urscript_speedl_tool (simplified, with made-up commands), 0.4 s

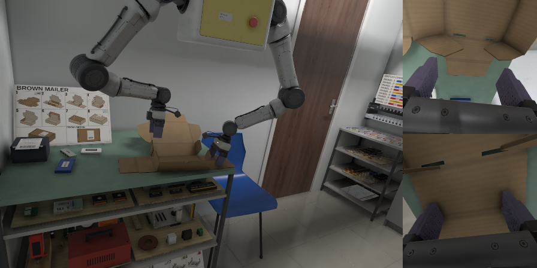R 133 492 1127, -29 95 -10, -33 0 94, 94. L -165 366 1053, -2 99 -14, 34 -12 -93, 94. Base. Camera 1332, 4 31 95, 99 -13 0

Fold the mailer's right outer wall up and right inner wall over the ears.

right: speedl(in_tool([0.000, 0.000, 0.000, 0.00, 0.00, 0.00]), a=5)
right: rq_move(0)
left: speedl(in_tool([0.005, -0.009, 0.071, 0.02, 0.00, 0.00]), a=5)
left: rq_move(0)
set_base([0.000, 0.000, 0.000])
